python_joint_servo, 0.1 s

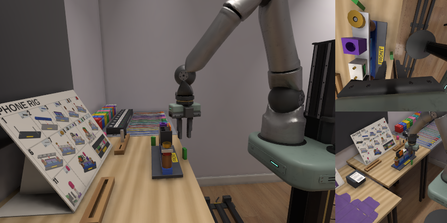R joints -29 19 -35 128 18 38 59, 424 -13 899, 0 0 -100, -98 -21 0, 26. Torso joints 485. Base. Camera 548 654 1129, -9 -98 -20, -100 9 -1
arm.servo_j([-0.506, 0.329, -0.611, 2.233, 0.312, 0.658, 1.027])
arm.gripper.move(0.026)
torso.move(0.485)
base.move(0.000, 0.000, 0.000)

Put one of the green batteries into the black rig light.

arm.servo_j([-0.455, 0.384, -0.562, 2.253, 0.372, 0.590, 0.951])
